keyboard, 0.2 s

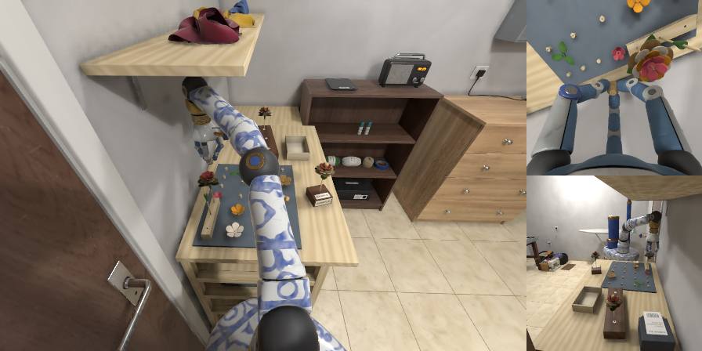R -195 460 637, 1 100 -1, -82 1 -57, 13, tips 0 -16 146, 11 6 146, -13 8 146. Base. Camera 1505, 0 65 76, 100 0 0

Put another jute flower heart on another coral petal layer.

> a3 r15 s17 e8 x13
